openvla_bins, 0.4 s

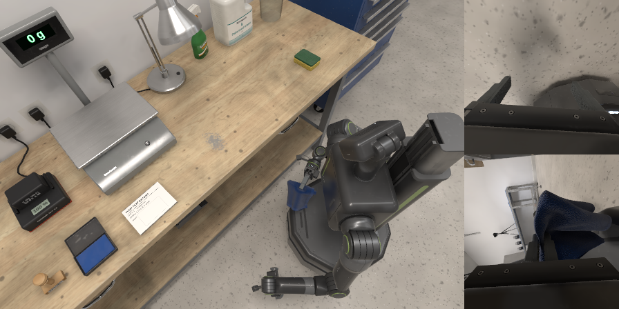R 352 167 1407, -50 83 -24, 21 38 90, 8. L 237 653 1425, 35 33 88, -15 -90 40, 110. Camera 1743, -8 -51 -85

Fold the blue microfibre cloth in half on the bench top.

95 112 146 156 112 84 9 128 128 128 128 128 128 255
